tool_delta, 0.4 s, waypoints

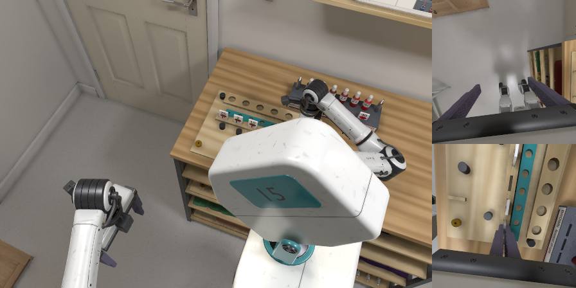R 308 1119 699, 0 100 0, 36 0 93, 5. L -226 866 252, 0 100 0, 38 0 93, 128. Base. Camera 1172, 0 86 51, 100 0 0

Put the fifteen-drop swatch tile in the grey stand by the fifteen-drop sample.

R493510463500500500495 B500500500
